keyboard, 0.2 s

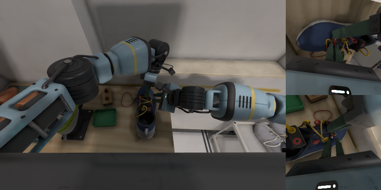R 61 456 315, -46 72 51, 25 -45 86, 14. L 19 452 333, -19 91 -37, -17 -40 -90, 4. Base. Head 0 54. Camera 1351, 0 81 59, 100 0 0

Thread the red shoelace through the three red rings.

R> a1 f3 w2 L> d4 s1 x4
